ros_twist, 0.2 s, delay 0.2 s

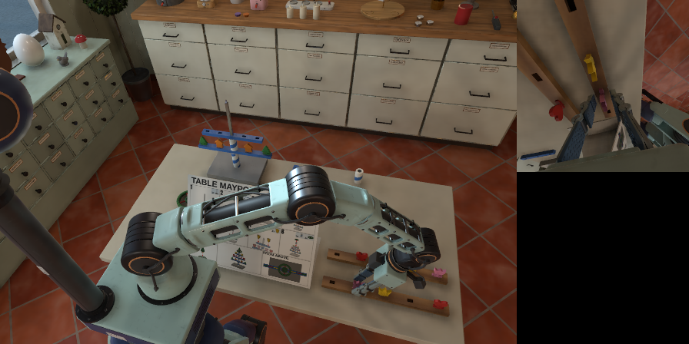R 240 -468 45, 0 40 -92, -100 0 0, 34. Base. Camera -293 -397 1065, 64 25 -72, 29 -95 -8

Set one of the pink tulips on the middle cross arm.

twist: {linear: {x: 0.000, y: 0.000, z: 0.000}, angular: {x: 0.00, y: 0.00, z: 0.00}}
gripper: {position: 0.000}
cmd_vel: {linear: {x: 0.000, y: 0.000}, angular: {z: 0.00}}
